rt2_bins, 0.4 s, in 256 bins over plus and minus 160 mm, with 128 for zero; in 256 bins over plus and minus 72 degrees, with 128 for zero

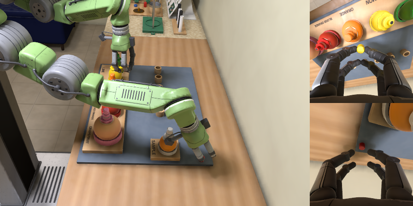R 734 -293 932, 45 12 -88, -26 97 0, 29, tips 19 -23 147, 18 22 146, -18 23 147, -18 -23 147. L 461 37 1020, 9 -4 -100, 35 94 0, 13, tips 18 13 147, 18 -17 147, -18 -8 144, -18 6 143. Base. Camera 519 -843 1604, 6 76 -65, 100 -3 6

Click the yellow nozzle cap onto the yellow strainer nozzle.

0 128 128 128 128 128 128 195 128 128 128 128 128 128 128 128 128 128 128 128 109 177 138 128 128 136 255 128 128 128 128 128 128 128 128 128 128 128 128 128 128 128
